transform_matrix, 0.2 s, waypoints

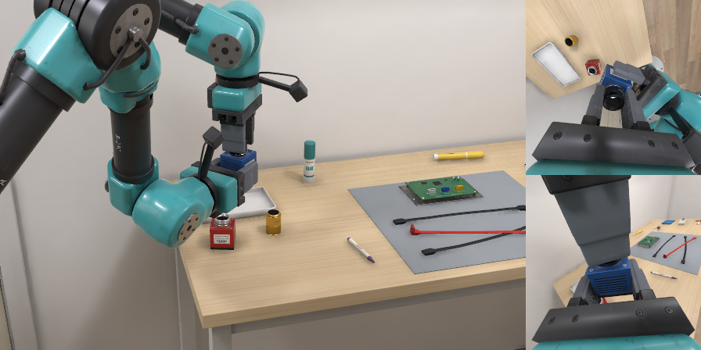R 640 -33 996, 92 40 -1, 40 -92 0, 45. L 641 -33 1051, 0 1 -100, -81 -59 0, 29. Camera 17 -1018 1555, 51 74 -44, 83 -57 0
right matrix: 0.009 0.399 0.917 0.640 0.006 -0.917 0.399 -0.033 1.000 0.002 -0.010 0.996; gripper: 0.045
left matrix: 0.593 -0.805 -0.003 0.641 -0.805 -0.593 0.008 -0.033 -0.009 -0.002 -1.000 1.051; gripper: 0.029

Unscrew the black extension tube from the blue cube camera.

right matrix: 0.011 0.399 0.917 0.639 0.008 -0.917 0.399 -0.033 1.000 0.003 -0.013 0.995; gripper: 0.035
left matrix: 0.579 -0.816 -0.003 0.641 -0.816 -0.579 0.008 -0.033 -0.009 -0.002 -1.000 1.051; gripper: 0.039
